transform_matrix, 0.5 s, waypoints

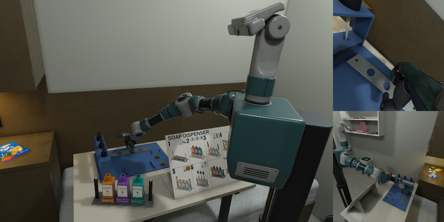R 679 -408 21, 0 -1 -100, 74 -67 0, 31, tips 16 15 107, 16 78 108, 6 44 74, -10 40 66, -22 39 60. Base. Camera 137 634 741, 27 -90 -36, -95 -30 5
matrix: 0.669 0.743 -0.001 0.679 0.743 -0.669 -0.008 -0.408 -0.006 0.005 -1.000 0.021; gripper: 0.031; thumb: 0.016 0.015 0.107; index: 0.016 0.078 0.108; middle: 0.006 0.044 0.074; ring: -0.010 0.040 0.066; little: -0.022 0.039 0.060
base: 0.000 0.000 0.000

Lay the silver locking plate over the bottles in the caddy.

matrix: 0.669 0.743 -0.001 0.678 0.743 -0.669 -0.008 -0.407 -0.006 0.005 -1.000 0.003; thumb: 0.016 0.016 0.107; index: 0.016 0.079 0.108; ring: -0.010 0.040 0.067; little: -0.021 0.039 0.060
